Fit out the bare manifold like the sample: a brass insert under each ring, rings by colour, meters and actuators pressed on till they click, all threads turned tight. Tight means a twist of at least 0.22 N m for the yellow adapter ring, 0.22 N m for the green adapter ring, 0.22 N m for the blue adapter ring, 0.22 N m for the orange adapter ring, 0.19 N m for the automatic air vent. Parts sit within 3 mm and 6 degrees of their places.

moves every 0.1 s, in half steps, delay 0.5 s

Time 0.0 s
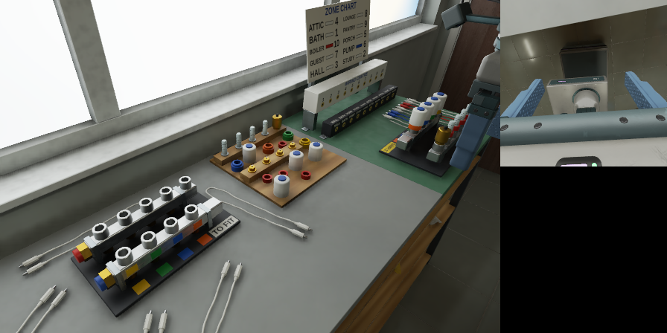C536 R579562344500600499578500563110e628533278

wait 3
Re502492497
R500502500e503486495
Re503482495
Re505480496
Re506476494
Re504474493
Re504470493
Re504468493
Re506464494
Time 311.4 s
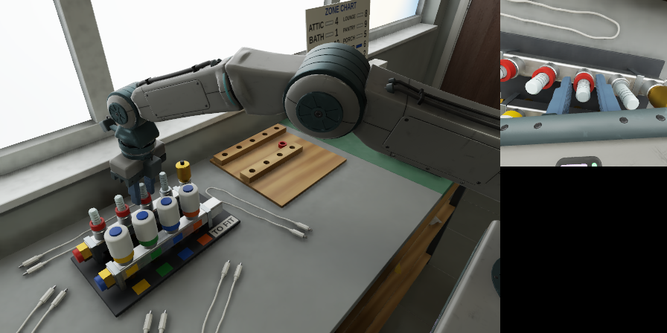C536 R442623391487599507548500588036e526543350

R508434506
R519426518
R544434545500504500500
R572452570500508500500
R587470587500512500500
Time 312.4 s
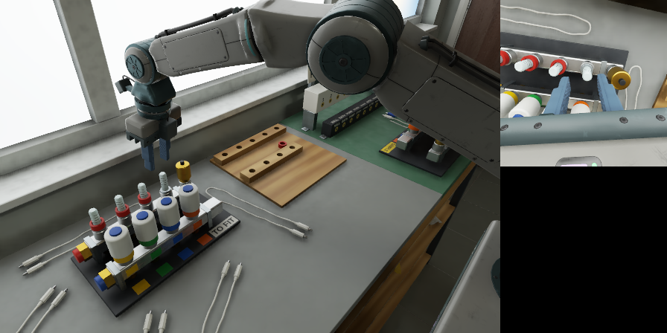C536 R455604405487599508553500585036e536525354

R594512594498516499500
R592514593500518500500
R593516592500518500500
R593520592500518500500
R592526593500518500500
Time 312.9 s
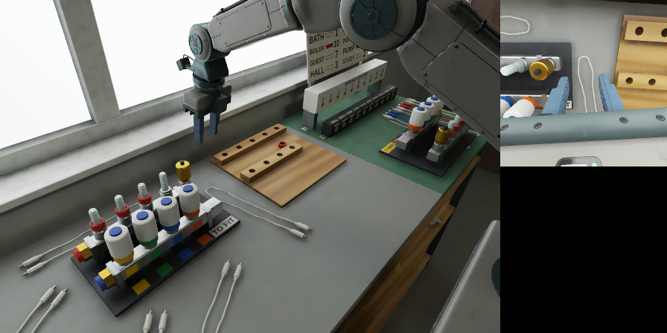C536 R480603430489599510564500577039e546518364

R591530592500516500500
R589536591502514501500
R589544588501514498500
R579554580501512498500
R568562569500510500500
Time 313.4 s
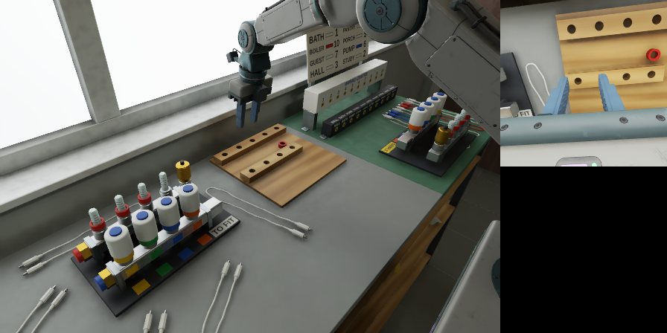C536 R505608455490599511576500565039e556520378

R545560546502508501500
R523550523502506501500
R505528507
R502508501
hold
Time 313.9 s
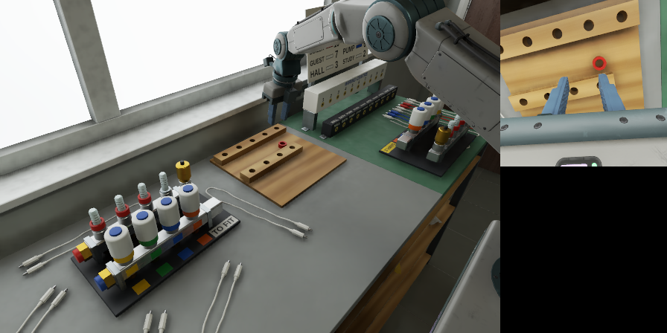C536 R527621477492599512583500556039e565533393

hold
R497522498
R495544496
R496558499
R497554500
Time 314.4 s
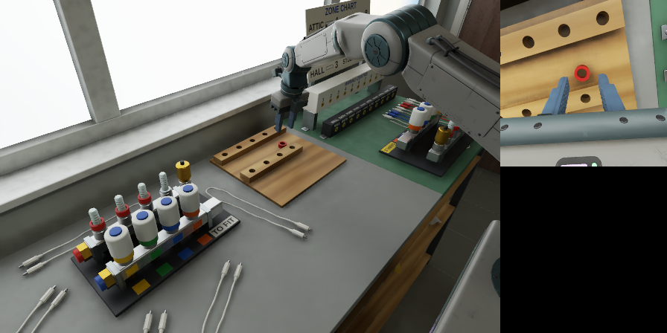C536 R530628480492599513584500554039e566538396

R502544501
R500532500
R500516500
hold
hold
